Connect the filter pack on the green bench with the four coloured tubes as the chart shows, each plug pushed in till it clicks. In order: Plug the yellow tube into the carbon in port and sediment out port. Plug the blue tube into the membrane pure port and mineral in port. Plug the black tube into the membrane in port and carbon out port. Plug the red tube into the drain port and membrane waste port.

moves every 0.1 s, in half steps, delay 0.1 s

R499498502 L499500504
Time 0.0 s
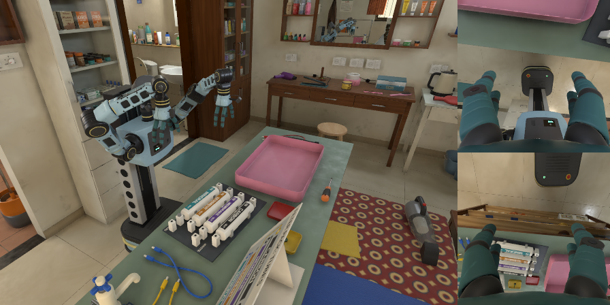C529 R430625515500600500538500593112t519434631i519566631m481566631r481434631e363603497 L492628566500600500462500408112t519566631i519434631m481434631r481566631e452610620

R499496504 L499498504
R499490504e502490501 L499490504e501492498
R499480504e502480501 L497480503e501482498
R499470502e501468498 L497468503e502470501
R499460502e503460499 L499460504e503460499
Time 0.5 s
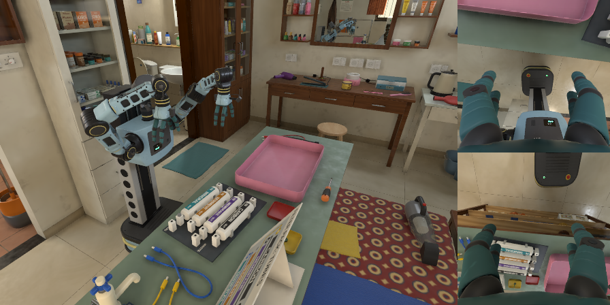C529 R430623515500600500538500593112t519434631i519566631m481566631r481434631e363600498 L492626566500600500462500408112t519566631i519434631m481434631r481566631e452607620

R499450502e502452501 L499450502e500456494
R499440504e503446503 L499440502e495454485
R497434503e504444506 L499434502e489450483
R497434503e503444503 L499436504e492446488
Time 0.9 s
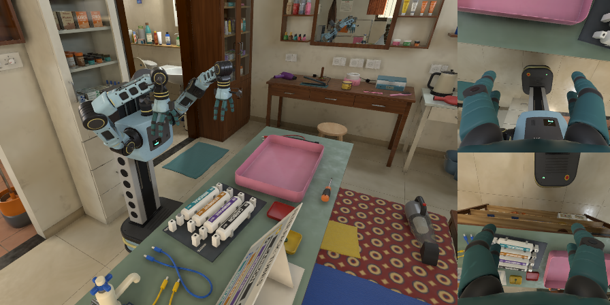C529 R430614515500600500538500593112t519434631i519566631m481566631r481434631e364591498 L492617566500600500462500408112t519566631i519434631m481434631r481566631e451599618

R497442503e502444501 L497442503e499446497
R499444502e504446501 L497444503e500446500
R499444502e504446501 L499444502e501448498
R499444502e504446501 L499444502e501448498
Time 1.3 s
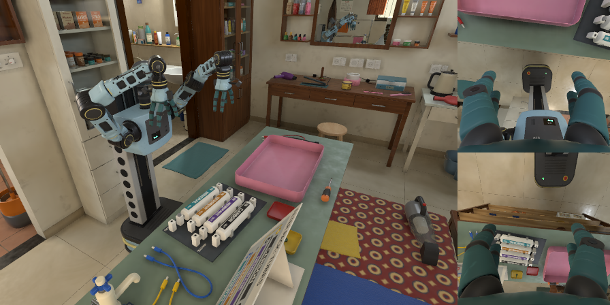C529 R430603515500600500538500592112t519434631i519566631m481566631r481434631e364581498 L492606566500600500462500408112t519566631i519434631m481434631r481566631e451589617

R499444504e502444501 L499444504e502448501
R499444504e502444501 L499444504e502446501
R499442504e502444501 L499444504e502448501
R499444504e502446501 L499444504e503448499
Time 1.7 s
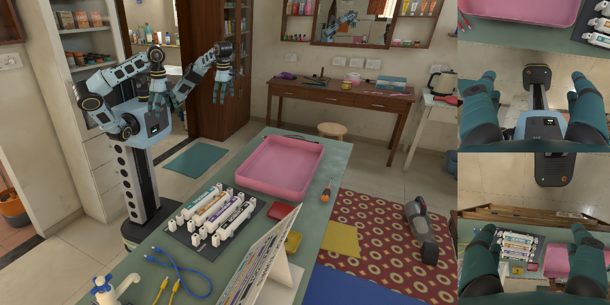C529 R430593515500600500538500593112t519434631i519566631m481566631r481434631e364571498 L492596566500600500462500408112t519566631i519434631m481434631r481566631e451579617

R499444504e502446501 L499444504e502448501
R499444504e502446501 L499444504e502448501
R499442504e504444501 L497442503e501446498
R499442502e502444501 L497444503e501448498
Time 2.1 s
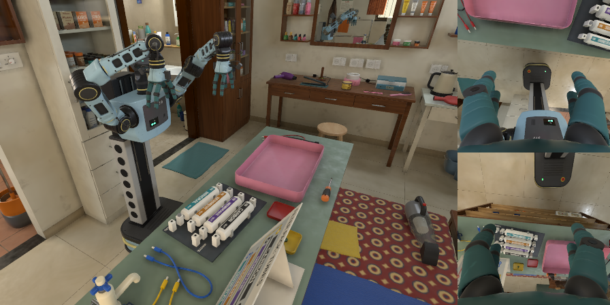C529 R430582515500600500538500593112t519434631i519566631m481566631r481434631e364561498 L492585566500600500462500408112t519566631i519434631m481434631r481566631e451569618

R497442501e502446501 L497444503e501448498
R497444503e502446501 L499444504e501448498
R499446504e502446501 L499446504e503448499
R499446504e502446501 L499446504e503448499
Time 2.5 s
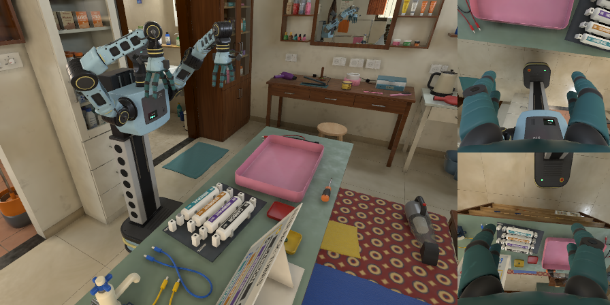C529 R430573515500600500538500593112t519434631i519566631m481566631r481434631e364551498 L492577566500600500462500408112t519566631i519434631m481434631r481566631e451559618

R499444504e502446501 L499446504e503450499
R499444504e502446501 L499446504e502448501
R499450504e501448498 L497450503e509450505
R499458504e500452496 L497458503e511448515
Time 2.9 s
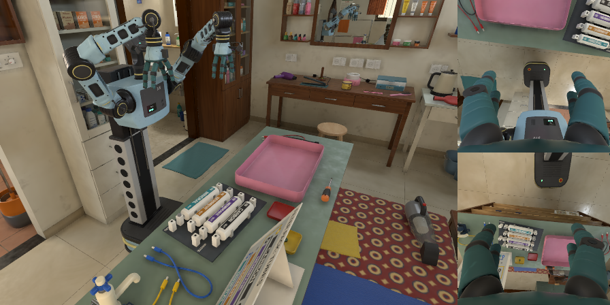C529 R430563515500600500538500593112t519434631i519566631m481566631r481434631e364542498 L492566566500600500462500408112t519566631i519434631m481434631r481566631e451550618

R499468502e500464496 L499468504e508460512
R499480502e501476498 L499480504e504476506
Re502490501 Le501492498
hold
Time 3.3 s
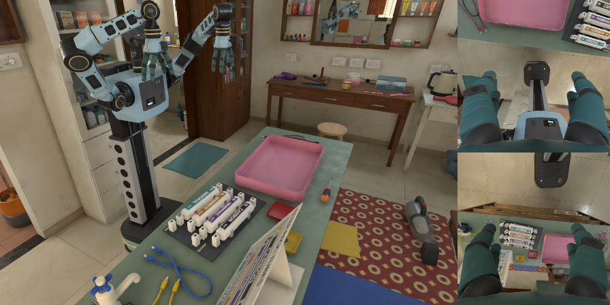C529 R430559515500600500538500593112t519434631i519566631m481566631r481434631e363537497 L492562566500600500462500408112t519566631i519434631m481434631r481566631e452544620

hold
hold
hold
hold
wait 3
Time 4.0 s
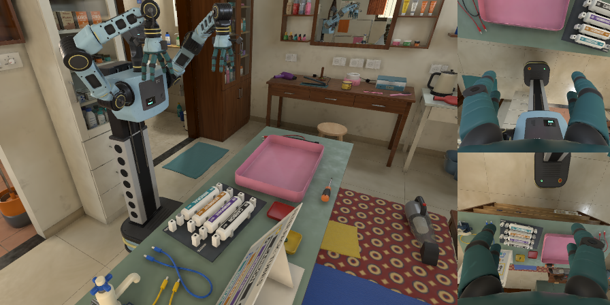C529 R430559515500600500538500593112t519434631i519566631m481566631r481434631e363537497 L492562565500600500462500408112t519566631i519434631m481434631r481566631e452544620

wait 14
R503510499504506500500
R511532489514516497500
R519564477527530495500
R526596471543544495500e485568432
R531626473557558496500e480594418
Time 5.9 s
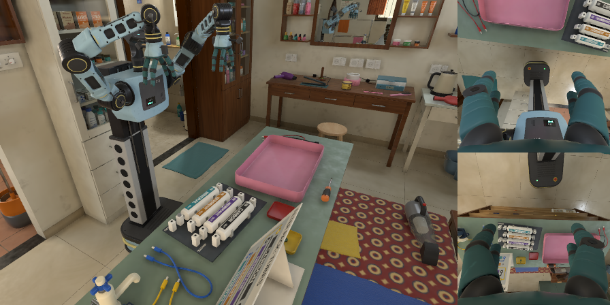C529 R432566513502599511549490587112t519434631i519566631m481566631r481434631e362543491 L492562566500600500462500408112t519566631i519434631m481434631r481566631e452544620

R530648488570570501500e472618415
R526660510582580509500e462638420
R520660537592584517500e455656432
R514646565597586526500e452666450
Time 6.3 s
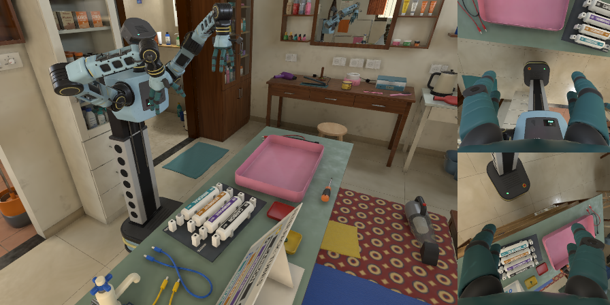C529 R438592511514586548579461547112t519434631i519566631m481566631r481434631e355565477 L492562565500600500462500408112t519566631i519434631m481434631r481566631e452544620

R506622586601582533500
R503590595601574538500
R499560594596562536500
R499532583584550533500
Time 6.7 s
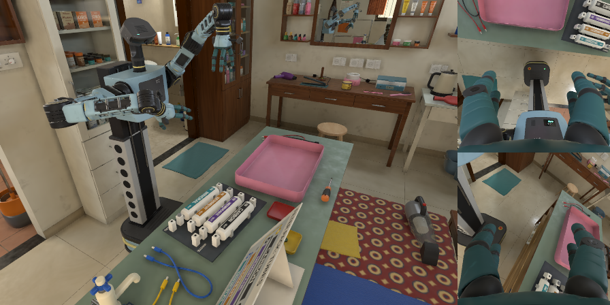C529 R441612526532551580594470481112t519434631i519566631m481566631r481434631e346593474 L492562565500600500462500408112t519566631i519434631m481434631r481566631e452544620

R499514566569538528500e461598524
R498502546550526521500
R498498527528516510500
R498498512513506505500
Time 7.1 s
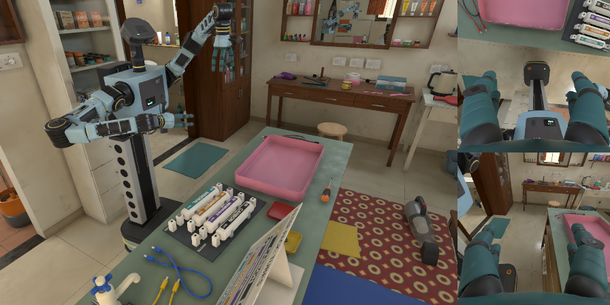C529 R441614537545523586589498454112t519434631i519566631m481566631r481434631e341607477 L492562566500600500462500408112t519566631i519434631m481434631r481566631e452544619

hold
hold
hold
hold
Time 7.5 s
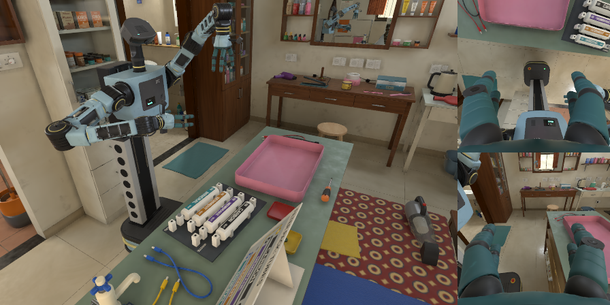C529 R441614538546521586588500453112t519434631i519566631m481566631r481434631e340607478 L492562565500600500462500408112t519566631i519434631m481434631r481566631e452544619

hold
R496498505
hold
R496498505
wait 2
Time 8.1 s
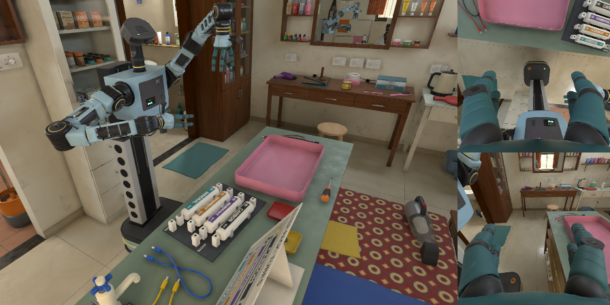C529 R441614538546521586588500453112t519434631i519566631m481566631r481434631e340608478 L492562565500600500462500408112t519566631i519434631m481434631r481566631e452544619

hold
L499502504
L501508498
L502520488498498499500
L505536474496496500500
L507554460492494499500
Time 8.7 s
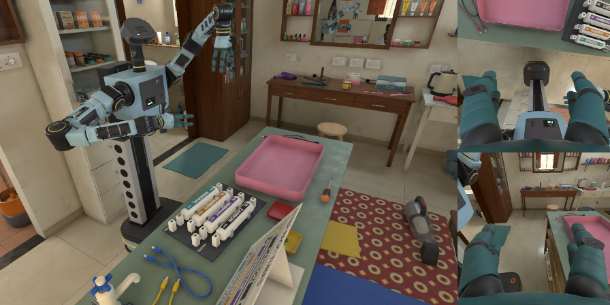C529 R441614538546521586588500453112t519434631i519566631m481566631r481434631e340608478 L493565563500600499463499407112t519566631i519434631m481434631r481566631e453545619

L507574447489492502500
L505598436487494506500e531536497
L501620428483496511500e542548496
L494640425481498516500e548560497
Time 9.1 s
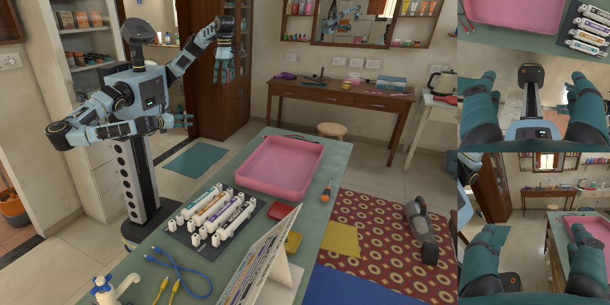C529 R441614538546521586588500453112t519434631i519566631m481566631r481434631e340607478 L494581552497600493466492406112t519566631i519434631m481434631r481566631e458550618

L483656425479500522500e551570500
L469668424475502527500e552582503
L450676424471500532500e554594505
L424674423466498541500e552606511
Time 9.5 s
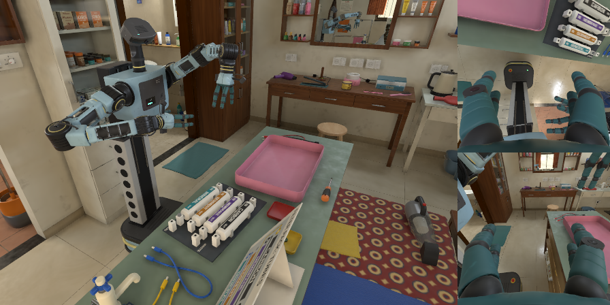C529 R441614538546521586588500453112t519434631i519566631m481566631r481434631e340608478 L489610537481596481469475408112t519566631i519434631m481434631r481566631e466564618

L392648423452496559500e552616526
L367590421431492583500e551624547
L374516425415478603500e545632568
L416456439409456613500e536634580
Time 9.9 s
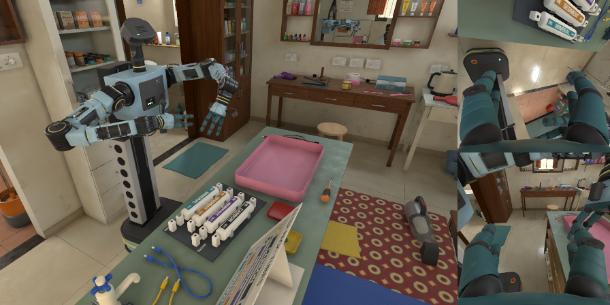C529 R441614538546521586588500453112t519434631i519566631m481566631r481434631e340607478 L470629524450574455486442420112t519566631i519434631m481434631r481566631e475584624

L478428462417434619500e523636594
R499498504 L545436489434416619500e506636603
L597474519458404619500e489638609
L630532553486398618500e473630618
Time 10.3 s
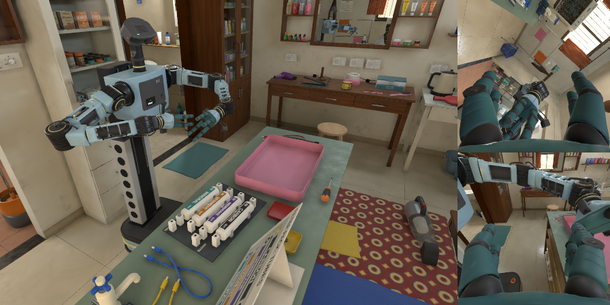C529 R441614538546521586588500453112t519434631i519566631m481566631r481434631e340607478 L467617516450504414560429462112t519566631i519434631m481434631r481566631e478606641

L628598586515402619500e456622624
L594660619541416618500e439608629
L532706644563438617500e425590632
L450724663576466616500e416566633
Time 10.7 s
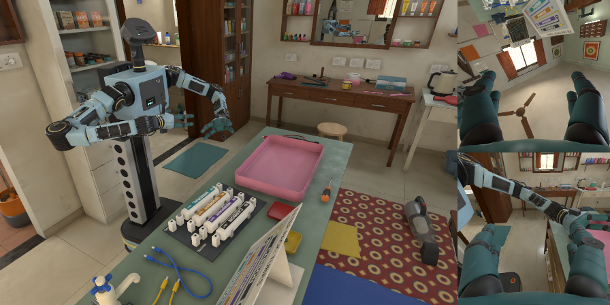C529 R441614538546521586588500453112t519434631i519566631m481566631r481434631e340607478 L489634531507500400599491506112t519566631i519434631m481434631r481566631e469625663

L365708672582494623500e414542626
L331658638576504635500e439522582
L363596570562492632500e478512519
L419552510556472619500e513510466
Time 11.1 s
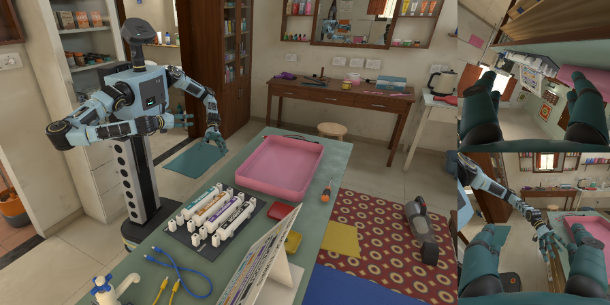C529 R441614538546521586588500453112t519434631i519566631m481566631r481434631e340607478 L469669557495549413579555526112t519566631i519434631m481434631r481566631e458631679

L460532481555456604500e529508438
L477524476557446592500e532504431
L482520480560440580500e532498433
L486514486561436572500e530494432
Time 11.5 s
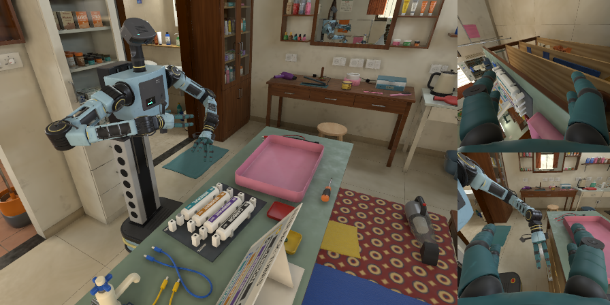C529 R441614538546521586588500453112t519434631i519566631m481566631r481434631e340607478 L461676555479567429523574563112t519566631i519434631m481434631r481566631e462633669

L489510489562432564500e528492431
L493508491561428553500e525490433
L496506494560426544500e522486436
L499502497557424536500
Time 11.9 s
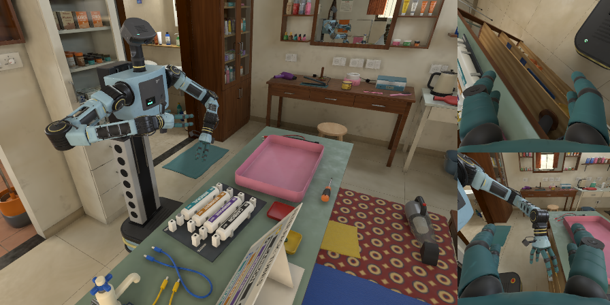C529 R441614538546521586588500453112t519434631i519566631m481566631r481434631e340607478 L459678554476582449468543584112t519566631i519434631m481434631r481566631e467631657

L502496501553424528500e518482441
L504494501552424521500
L505492504548426516500e517478444
L507490505543428510500e513478449
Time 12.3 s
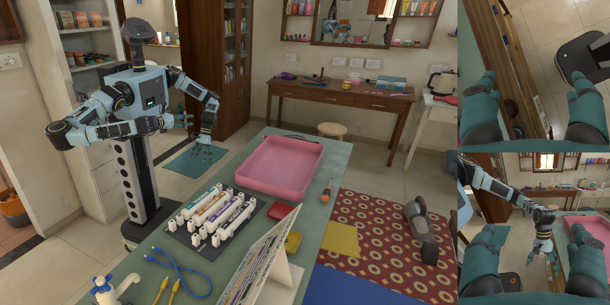C529 R441614538546521586588500453112t519434631i519566631m481566631r481434631e340607478 L460678554480593468427508568112t519566631i519434631m481434631r481566631e469628647

L509488505539430504500e511478453
L509484505535434498500e508478456
L509484505530440494500e507480460
L509484505526446493500e505480463
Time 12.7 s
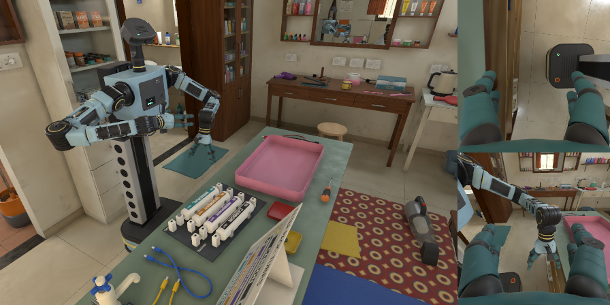C529 R441614538546521586588500453112t519434631i519566631m481566631r481434631e340607478 L462677555488598484405494532112t519566631i519434631m481434631r481566631e471624639

L509486505522450493500e504484467
L506486507518456492500e502486473
L504488506515462493500e500488477
L504488506511470493500
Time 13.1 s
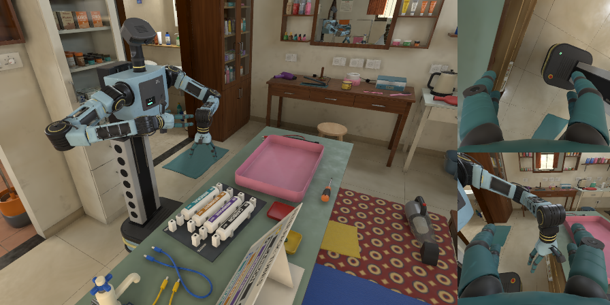C529 R441614538546521586588500453112t519434631i519566631m481566631r481434631e340607478 L463674556496600495400496502112t519566631i519434631m481434631r481566631e471622634

L505490504508478495500
L503492503506484496500
hold
L499498502501496498500
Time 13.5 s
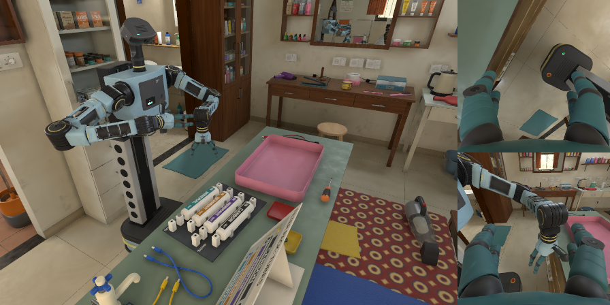C529 R441614538546521586588500453112t519434631i519566631m481566631r481434631e340607478 L464673556499600500401499487112t519566631i519434631m481434631r481566631e471621632

hold
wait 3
L499498504
L498498506
hold
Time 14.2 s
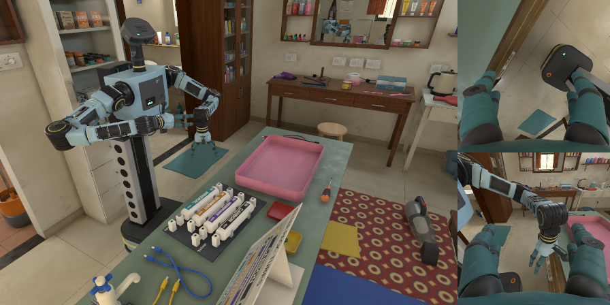C529 R441614538546521586588500453112t519434631i519566631m481566631r481434631e340607478 L464673556500600500401500487112t519566631i519434631m481434631r481566631e471621633

hold
hold
B501499499
B504495496
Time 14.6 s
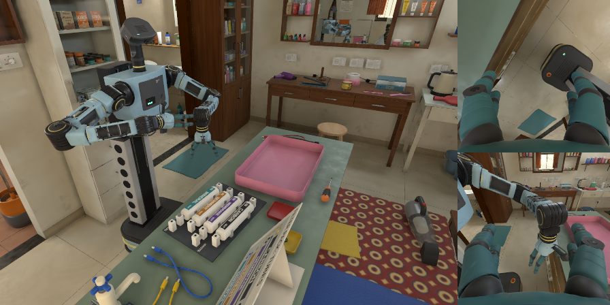C529 R441614538546521586588500453112t519434631i519566631m481566631r481434631e340607478 L464673556500600500401500487112t519566631i519434631m481434631r481566631e471621633

B508488492
B513481487
B517474482
B522467478
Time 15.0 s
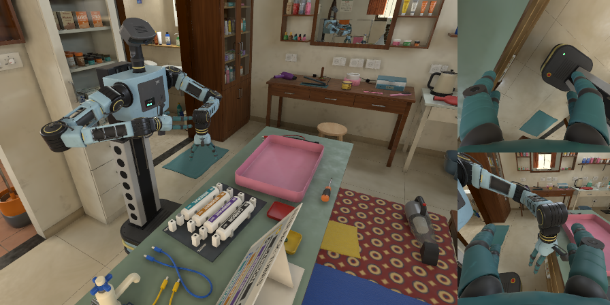C529 R441614527549521584586500450112t519434631i519566631m481566631r481434631e338607470 L465673544500600500400500491112t519566631i519434631m481434631r481566631e474621620

B526461474
B529456470
B531451467
B534447465
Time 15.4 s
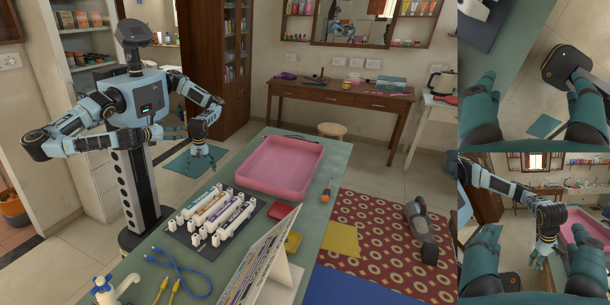C529 R437614494558521579581500441112t519434631i519566631m481566631r481434631e330607451 L463673509500600500400500501112t519566631i519434631m481434631r481566631e479621588

B536444463
B537442461
B537441460
B538441460
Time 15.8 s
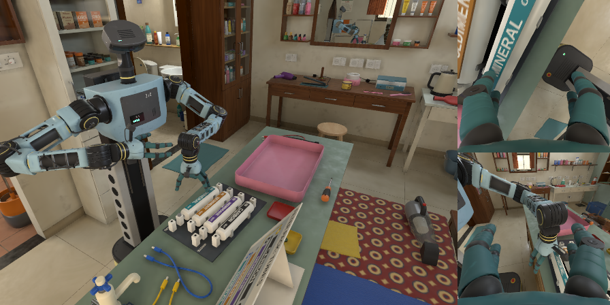C529 R428614457567521572573500432112t519434631i519566631m481566631r481434631e317607428 L456673469500600500401500513112t519566631i519434631m481434631r481566631e482621547

B538442461
B536444462
B534446464
B533449466
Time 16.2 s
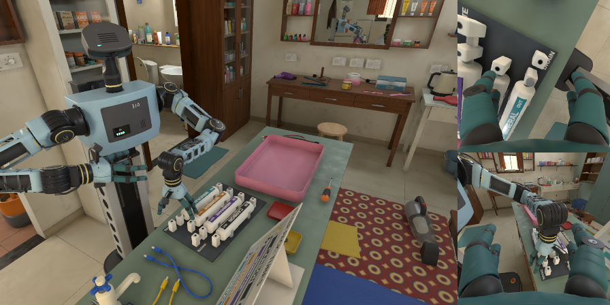C529 R418614427573521565566501425112t519434631i519566631m481566631r481434631e302607407 L446673436500600500403500523112t519566631i519434631m481434631r481566631e479621506

B531453468
B527459472
B523465476
B519470480
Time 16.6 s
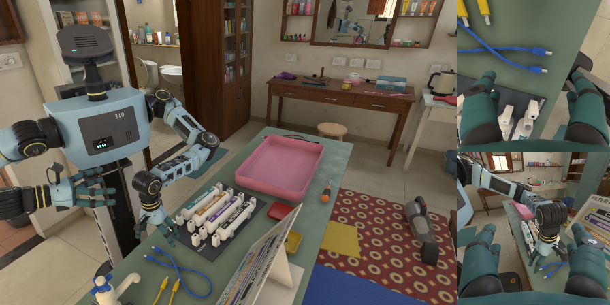C529 R406614402579521558559501419112t519434631i519566631m481566631r481434631e289607392 L435673409500600500405500531112t519566631i519434631m481434631r481566631e475621475

B515477484
B511484489
B506491494
hold
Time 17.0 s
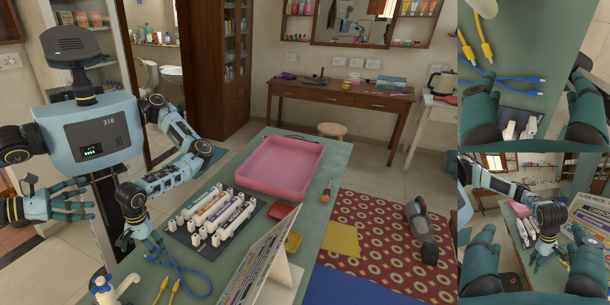C529 R401614392581521555556500417112t519434631i519566631m481566631r481434631e284607386 L430673398500600500406500535112t519566631i519434631m481434631r481566631e472621463

hold
hold
hold
hold
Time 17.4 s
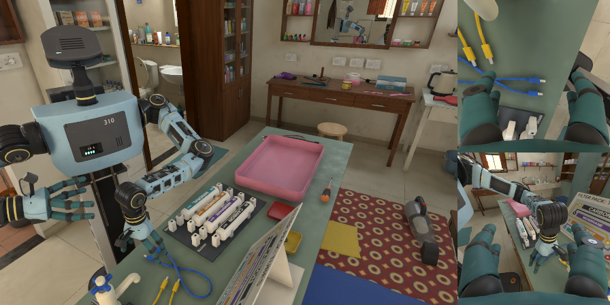C529 R401614393581521555556500417112t519434631i519566631m481566631r481434631e284607386 L430673398500600500406500535112t519566631i519434631m481434631r481566631e472621463

hold
hold
hold
hold
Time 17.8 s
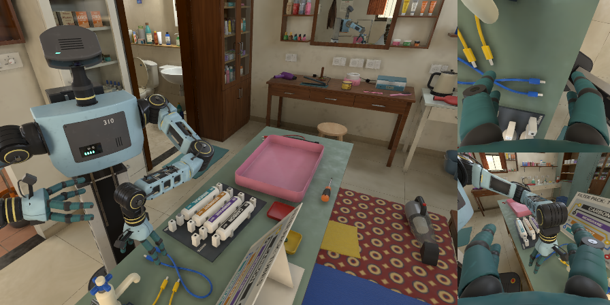C529 R401614393581521555556500417112t519434631i519566631m481566631r481434631e284607386 L430673398500600500406500535112t519566631i519434631m481434631r481566631e472621463

hold
hold
L515500495t500489500i500511500m500511500r500489500
L533500487t500488500i500512500m500512500r500488500
L557500474t500489500i500511500m500511500r500489500
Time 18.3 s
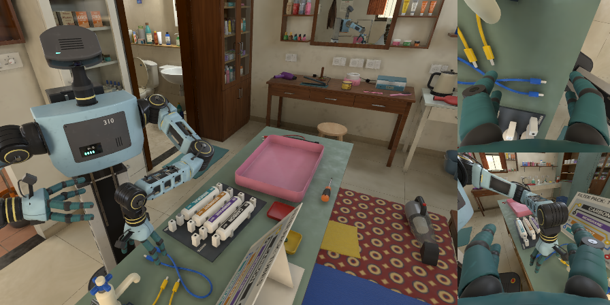C529 R401614393581521555556500417112t519434631i519566631m481566631r481434631e284607386 L432673397500600500406500535099t519557632i519442632m481442632r481558632e472621463

L575500466500498500500t500489499i500511499m500511499r500490499
L588500458t500489498i500511500m500511500r500489500
L594500454t500489492i500511495m500511495r500489495
L589500456t500484485i500512488m500512488r500488489
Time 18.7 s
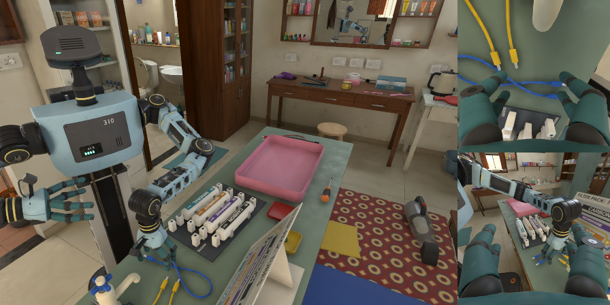C529 R401614393581521555556500417112t519434631i519566631m481566631r481434631e284607386 L446673389499600501406499534073t519543628i519455630m481455630r481545631e472618461

L580500462498498499500t500485483i500517482m500517482r500483482
L564500471t500488487i500514484m500514484r500486484
L546500479t500492492i500510489m500510489r500490488
L527500491t500492496i500508493m500508493r500492493
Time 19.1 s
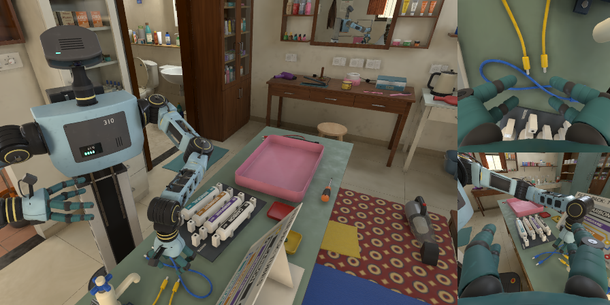C529 R401614393581521555556500417112t519434631i519566631m481566631r481434631e284607386 L458673383499600501406499533038t519526611i519472613m481472613r481528613e471616459

Lt500497498i500508496m500508496r500492496
L504498501t500496499i500503498m500503498r500497498
Lt500498500i500504499m500504499r500496499
Lt500498499i500503498m500503498r500497498
L500502500t500499500i500501500m500501500r500499500
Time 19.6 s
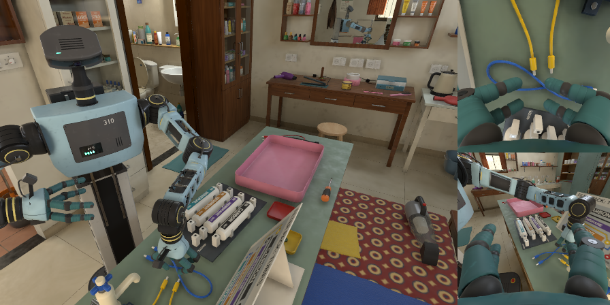C529 R401614393581521555556500417112t519434631i519566631m481566631r481434631e284607386 L460673382500600500406500533025t519520609i519479609m481479609r481521609e471615458

L497512490500496500500t500497499i500504498m500504498r500496498
L493526478501494498500t500500501i500500501m500500501r500500501
L489548462501490498500r500500501
L486564452498488499500i500499501m500499501
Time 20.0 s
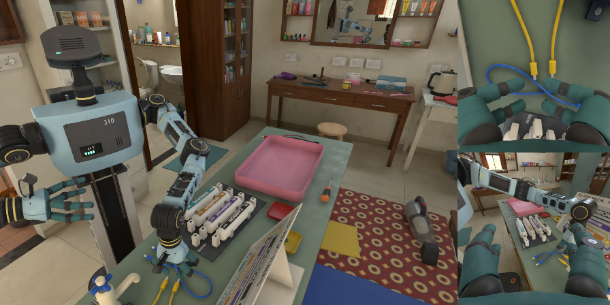C529 R401614393581521555556500417112t519434631i519566631m481566631r481434631e284607386 L459678378500600501405500530023t519519609i519480609m481480609r481520609e466616454

L486570456498488499500
L490564469
L495550485
L497536497
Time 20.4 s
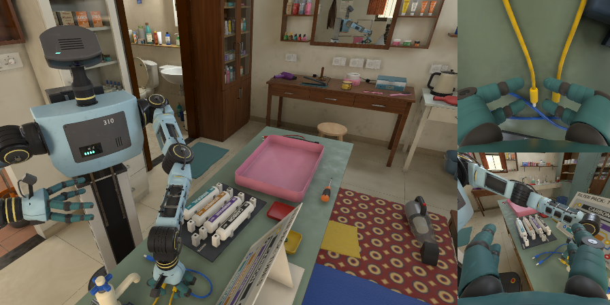C529 R401614392581521555556500417112t519434631i519566631m481566631r481434631e284607386 L457689372500600501403499525024t519520609i519480609m481480609r481520609e453617446

L499524502
L501516503
L501508503498498499500
L499504504
